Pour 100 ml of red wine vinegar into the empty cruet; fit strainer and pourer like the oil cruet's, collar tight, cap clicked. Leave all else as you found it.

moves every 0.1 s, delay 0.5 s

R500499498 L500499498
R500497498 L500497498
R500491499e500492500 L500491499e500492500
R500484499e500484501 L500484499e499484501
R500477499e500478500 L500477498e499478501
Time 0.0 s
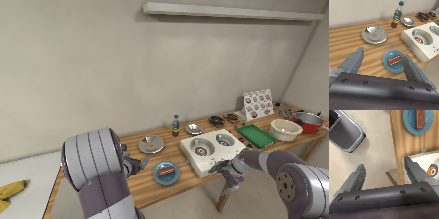C530 R564659347467593514468474591094e570564285 L467639367523550583596499474094e468548292 E532530

R500473498e500476498 L500472498e502476496
R501471498e500476497 L500471498e503475495
R501477498e500479499 L500477498e501479499
R500480499e500480501 L501480498e500481501
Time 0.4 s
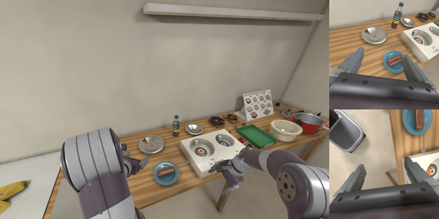C530 R564659347467593514468475591094e570564285 L467639367523551583596499474094e468548292 E532530

R500479499e500479501 L501478499e500479501
R500478499e500478500 L500477499e500478500
R500477498e500478500 L500476498e500478500
R500478498e500479500 L500478498e499479501
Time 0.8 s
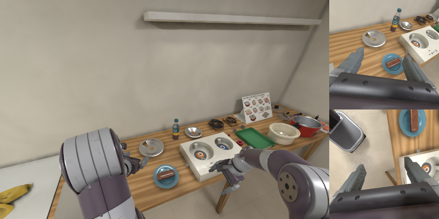C530 R564657347467593514468475591094e570563284 L467637367523551583596499474094e469547291 E532530

R500479498e500479500 L500479498e499480502
R500483498e501481502 L500483498e497482505
R500491499e501488502 L500490499e497488505
L500497499
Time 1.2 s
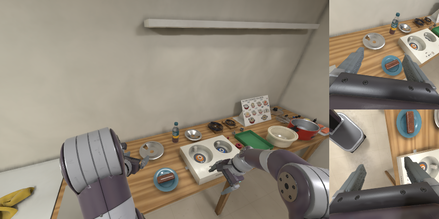C530 R564658347467593514468475591094e570564284 L467637367523551583596499474094e469547290 E532530

hold
R501498498
hold
hold
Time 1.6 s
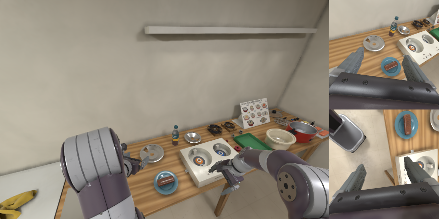C530 R564659347467593514468475591094e570564285 L467639367523551583596499474094e468548292 E532530

E494500
E477501
E453502
E425503
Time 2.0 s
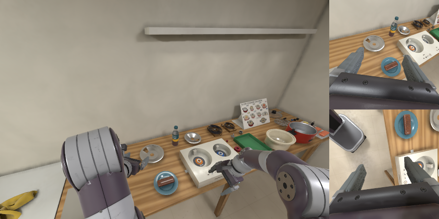C530 R564659347467593514468475591094e570564285 L467639367523551583596499474094e468548292 E532530

E397504
E373504
E352505
E338505
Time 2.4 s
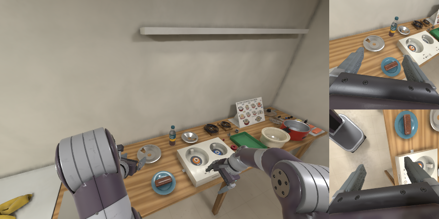C530 R555659352466593512461475588094e565564290 L456639364517551585598499481094e463548289 E528530

E327506
E324506
E326506
E336506
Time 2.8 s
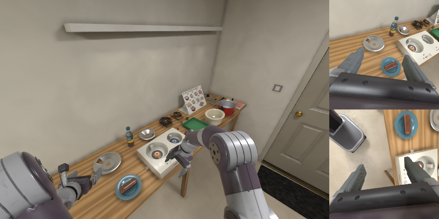C531 R490659363464593494424475560094e529564314 L397639328475551583596499529094e438548265 E500531

E349506
E369505
E393504
E421503
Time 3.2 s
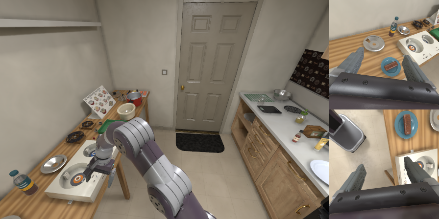C533 R402658322477593472404475493094e464563311 L357638233426551544551499586094e430547214 E458533

E452502
hold
hold
hold
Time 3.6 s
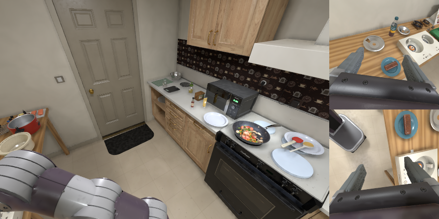C534 R366658251497593464424475440094e423563277 L379638152414551495494499600094e450547177 E424534

hold
hold
hold
hold
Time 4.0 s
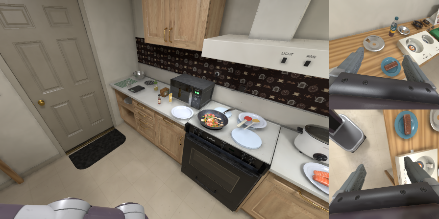C534 R364658229503593464435475428094e417563263 L393638134416551481478499598094e459546170 E414534

E510501
E532505
E562510
E595516
E623521
E645524
E658526
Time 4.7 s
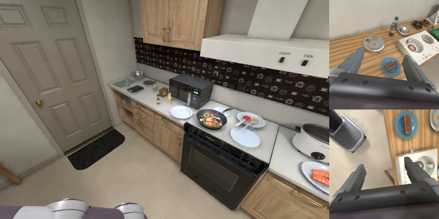C535 R364658231502593464434475429094e417563265 L391637135415551483479499598094e458546171 E415535

E662527
E657526
E643524
E621520
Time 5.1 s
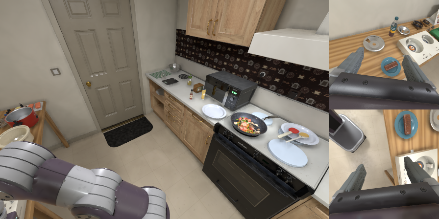C538 R376656284488593466412475461094e438561295 L364636185415551517519499598094e439545192 E438538

E592515
E557509
hold
hold
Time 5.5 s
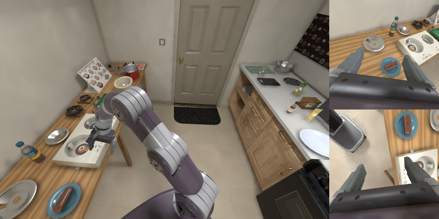C545 R437654351470593481406475524094e492559320 L366634281444551566576499565094e429543240 E477545

hold
hold
hold
hold
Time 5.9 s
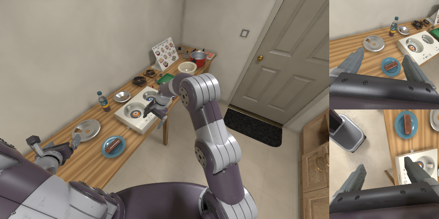C548 R487653366465593493422475557094e526558318 L395633328473551582595499532094e437541266 E499548

hold
B502498498
B507494493
B513489487
B520483481
B526478474
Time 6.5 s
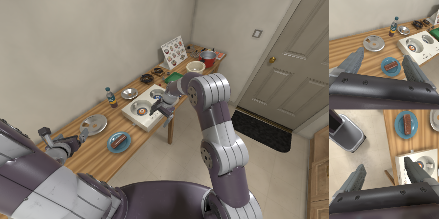C549 R490653366464593494424475559094e528558317 L397633331475551583595499530094e438541268 E500549

B531473469
B535469464
B539465460
B543461455
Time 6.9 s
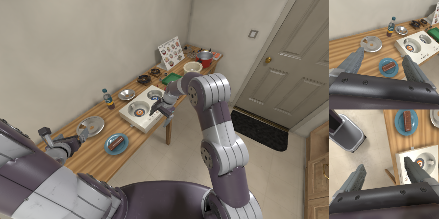C548 R491652367465593495423475559094e530558319 L398632331475550583595499530094e440541269 E500549

B547457452
B549455449
B551453447
B553451445
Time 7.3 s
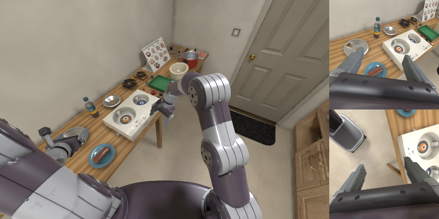C549 R490653366465593494424475559094e529558317 L397633331475551583595499530094e439541268 E500549

B554450445
B554450444
B554450444
B552452446
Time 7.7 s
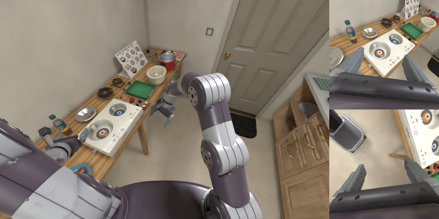C549 R490653366464593494424475559094e529558317 L397633331475551582595499530094e439541267 E500549

B551453447
R501499498 B548456450
B546459453
B542462456
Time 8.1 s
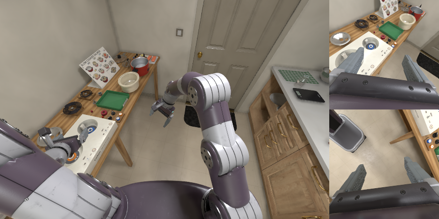C549 R490653366464593494424475559094e528558316 L397633330475551582595499530094e439541267 E500549

B537466461
B533470466
B529475472
B523480477
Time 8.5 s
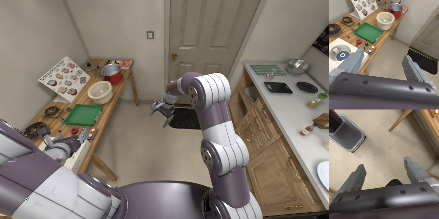C549 R489653366464593494424475559094e528557316 L397632330475551582595499530094e438541267 E500549

B518485482
B511491488
B506496494
B504499497
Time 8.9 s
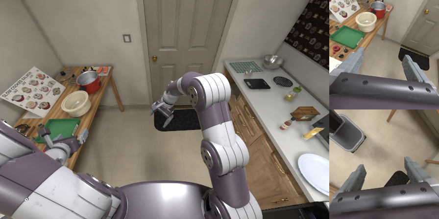C549 R489653365464593494424474559094e527557316 L396632330474551582595500530094e437541267 E500549

B508500494
B514501489
B522501484
B529500479
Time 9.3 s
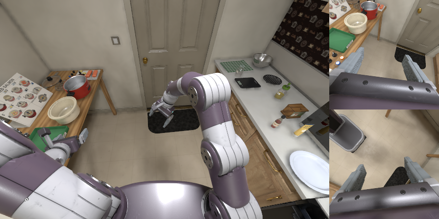C549 R489653365464593494424474559094e527557315 L396632330474551582595500530094e437541266 E500549

B536500473
B541501468
B547501464
B552500461
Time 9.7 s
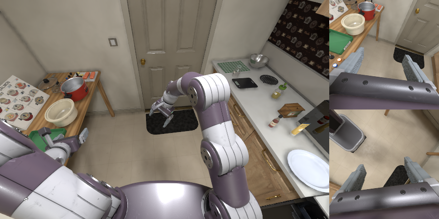C548 R490652367465593495423474559094e528558319 L397632331475550583595499530094e439541270 E500549

B556500458
B560500454
B563500451
B565499450
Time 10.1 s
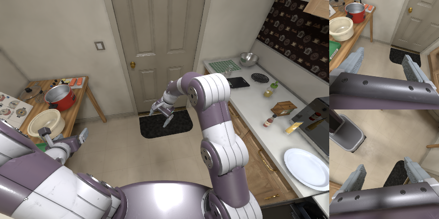C549 R490652367464593494424474559094e528558318 L397632331475550583595499530094e438541269 E500549

B567499449
B568499449
B569500448
B567500449
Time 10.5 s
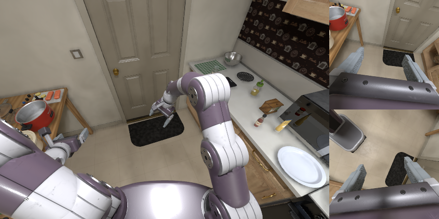C549 R490652366465593494424475559094e529558317 L397632331475550583595499530094e439541268 E500549

B567500449
B565499451
B562499453
B558500455
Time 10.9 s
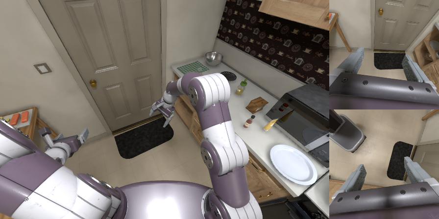C549 R490653366464593494424475559094e528558317 L397633330475551582595499530094e439541267 E500549

B553500459
B549500462
B545500466
B539501470
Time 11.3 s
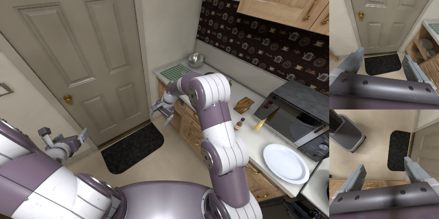C549 R490653366465593494424475559094e529558316 L397633330475551582595499530094e439541267 E500549

B533501475
B527501480
B520500485
B513500490
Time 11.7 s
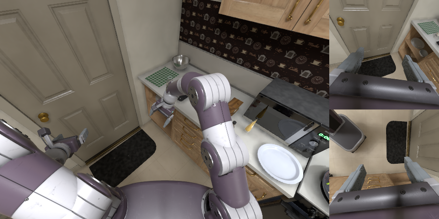C549 R490653366464593494424475559094e528557316 L397632330475551582595499530094e439541267 E500549

B506500495
B503502497
B506507493
B512513487
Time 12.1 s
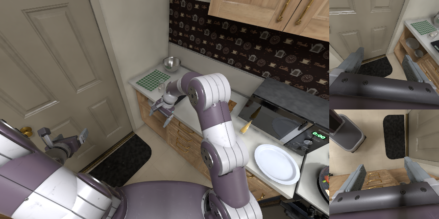C549 R490653365464593494424475559094e528557315 L397633330475551582595499530094e439541266 E500549

B519518480
B525523475
B530528469
B534532464
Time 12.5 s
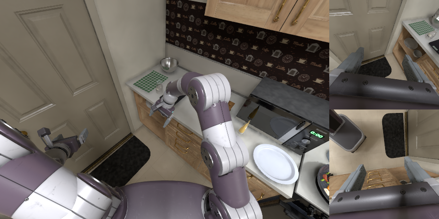C548 R489652366464593494424474559094e527557318 L396632331474550583595499530094e437541269 E500549

B539535459
B543539455
B547542451
B551545448
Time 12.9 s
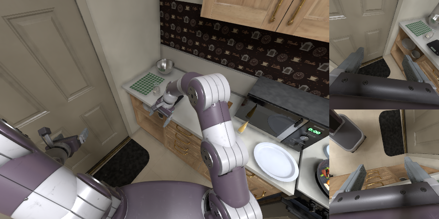C549 R489653366464593494424474559094e528558317 L397632331475550583595499530094e438541268 E500549

B553547446
B553548446
B555549443
B556549443
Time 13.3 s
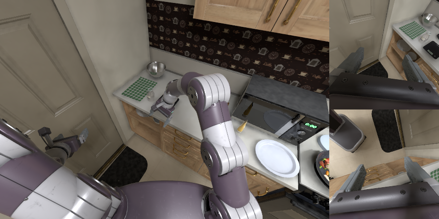C549 R489652367464593494424474559094e528558318 L397632331475550583595499530094e438541269 E500549

B554548444
B554548445
B551545448
B549544450
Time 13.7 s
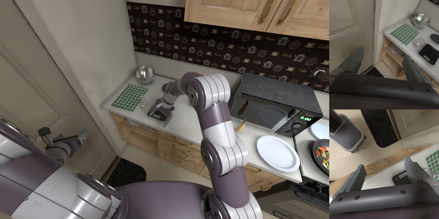C549 R490652366465593494424475559094e528558317 L397632331475550583595499530094e439541268 E500549

B545541452
B541537457
B538536462
B532533468
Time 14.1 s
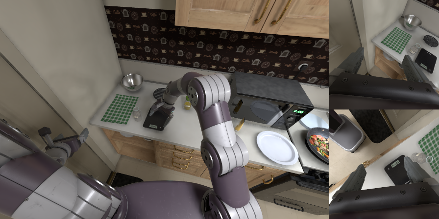C549 R490653366465593494424475559094e529558317 L397633331475551582595499530094e439541268 E500549

B527527471
B522521476
B517515482
B510509489
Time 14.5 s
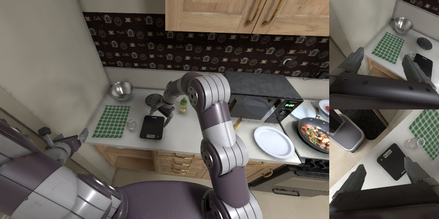C548 R487652368463593495424473559094e522559321 L395631332474550583595500530094e432542272 E500549

hold
hold
hold
hold
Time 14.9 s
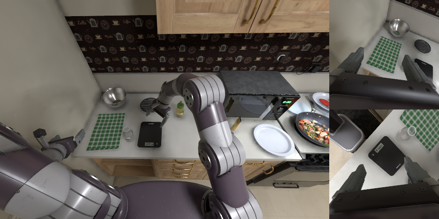C549 R483654365465593494423475559094e520559314 L390634329475551582595499530094e427543266 E500549

hold
hold
hold
hold
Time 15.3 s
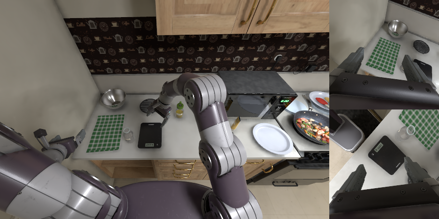C549 R482653366464593494424474559094e516559317 L390632331474550583595500530094e424543270 E500549

hold
hold
hold
R492507500500505502500 L496502498
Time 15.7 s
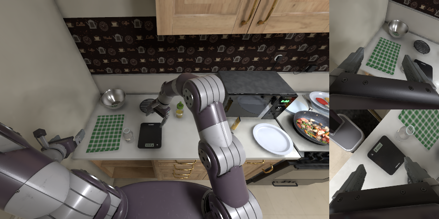C549 R482653366464593494424475559094e518559317 L390633330475551583595499530094e426544269 E500549

R486514499499511505500
R478525500497519509500
R472534501495526512500
R467540502492530515500
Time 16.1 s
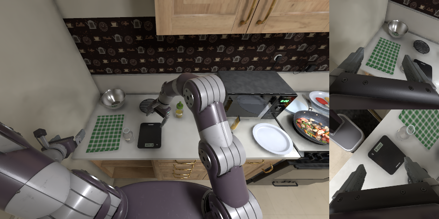C549 R482653366464593494424474559094e517559317 L390633331475550583595499530094e425544269 E500549

R466543503490532518500
R466543503488531519500
R466542503486530520500
R467541502484528521500
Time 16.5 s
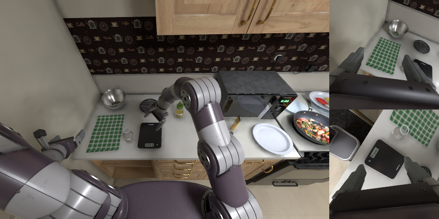C549 R474662366453588501444469577094e515564320 L390633330475550583595499530094e425544269 E500549

R470538502484524521500
R477528502488518517500
R484519502492512512500
R491509501496506507500
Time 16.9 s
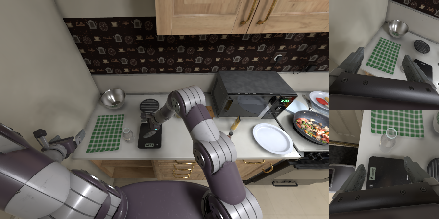C549 R460680367433574511491478597094e509580326 L390633330475550582595499530094e425544269 E500549

hold
hold
hold
hold
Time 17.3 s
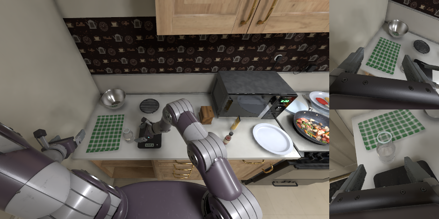C549 R450692367421559517520498598094e505596330 L390633330475550582595499530094e425543269 E500549

hold
R497502500
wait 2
R498502500
hold
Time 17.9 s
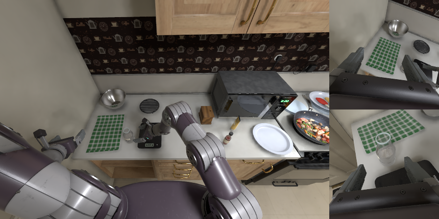C549 R450693367420557518522500598094e504598330 L390633330475550583595499530094e425544269 E500549

hold
R494506502
R488513505
R479522508500500499500
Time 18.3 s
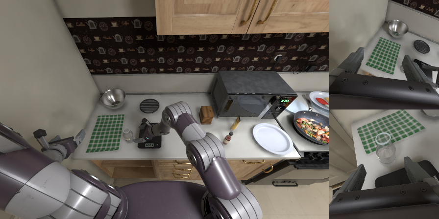C549 R449693367420557518522500598094e504598330 L390633330475550583595499530094e425544269 E500549

R472529510
R468533511
R468532510
R471527508
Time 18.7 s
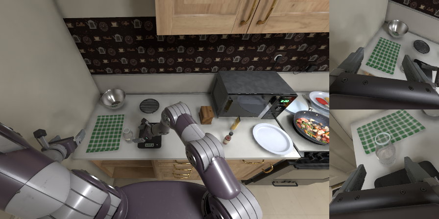C549 R447695369420557518522500598094e503602330 L390633330475550583595499530094e425544269 E500549

R477521506
R483514504
R489509504
R493505503
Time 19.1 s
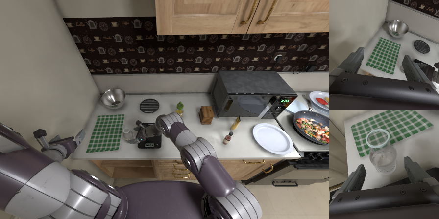C549 R435708372420558517521500598094e497619328 L390633330475550582595499530094e425543269 E500549

R496504502
hold
hold
R498502501500500500465
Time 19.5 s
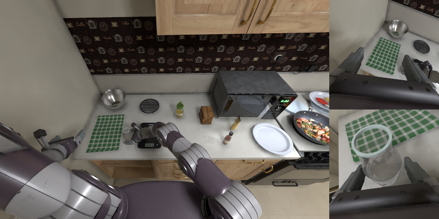C549 R428713374420558518522500598094e495629326 L390633330475550583595499530094e425543269 E500549

hold
hold
hold
hold
hold
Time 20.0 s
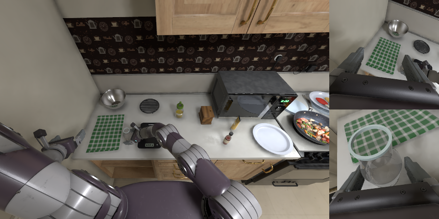C549 R427714374420557518522500598094e495630325 L390633330475550583595499530094e425543269 E500549

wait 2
R497501501
R498497501
R498491501
R500483501
R503477500
R514474500499502499500
